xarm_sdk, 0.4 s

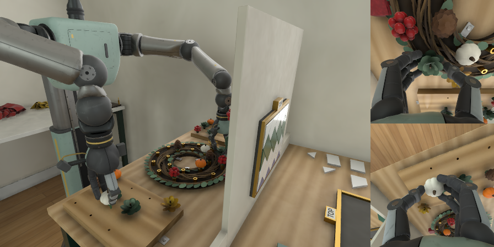R 541 -308 109, 1 0 -100, -94 34 -1, 36, tips 0 -23 143, 23 18 145, 0 30 147, -23 19 145. L 642 223 37, 0 0 -100, -99 16 0, 53, tips 0 32 144, 23 -29 146, 0 -38 147, -23 -29 146. Base. Camera 946 -581 470, -49 80 -34, 85 53 0
right.set_servo_cartesian([541.3, -307.7, 109.1, -179.4, 0.2, -109.6])
right.set_gripper_position(243)
right.move_thumb(0.0, -23.3, 143.4)
right.move_index(23.0, 18.1, 144.8)
right.move_middle(0.0, 30.4, 147.3)
right.move_ring(-23.0, 19.0, 145.1)
left.set_servo_cartesian([641.9, 223.3, 36.6, -179.8, -0.2, -99.2])
left.set_gripper_position(356)
left.move_thumb(0.0, 32.2, 144.1)
left.move_index(23.0, -28.7, 145.8)
left.move_middle(0.0, -38.3, 146.9)
left.move_ring(-23.0, -29.4, 146.2)
base.move(0.0, 0.0, 0.0)

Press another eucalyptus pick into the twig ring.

right.set_servo_cartesian([527.7, -212.0, 126.0, -180.2, 0.1, -109.6])
right.set_gripper_position(144)
right.move_thumb(0.0, 2.0, 133.2)
right.move_index(23.0, 10.1, 142.4)
right.move_middle(0.0, 3.3, 139.2)
right.move_ring(-23.0, 8.6, 141.9)
left.set_servo_cartesian([641.1, 229.3, 76.8, -179.8, -0.4, -99.2])
left.set_gripper_position(477)
left.move_thumb(0.0, 42.9, 144.1)
left.move_index(23.0, -43.1, 145.9)
left.move_middle(0.0, -47.1, 145.9)
left.move_ring(-23.0, -41.2, 146.2)
base.move(-0.1, 0.0, 0.0)
